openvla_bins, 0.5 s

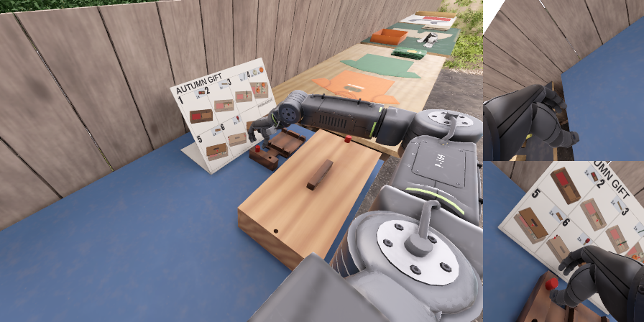R 59 -65 695, -4 71 71, -69 -53 50, 34, tips 13 16 104, 20 63 105, 6 62 105, -8 33 55, -18 32 50. L -499 366 65, 0 73 68, 89 30 -33, 44, tips 13 -11 105, 17 -67 105, 3 -68 105, -11 -68 102, -24 -70 92. Base. Head -40 43. Camera 504, 0 -73 -68

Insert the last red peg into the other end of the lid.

129 129 129 128 128 128 102 128 129 128 128 128 128 128 127 128 128 128 128 128 128 128 128 128 128 128 128 128 141 128 128 128 128 128 128 128 128 128 128 128 128 128 128 128 128 128 128 128 128
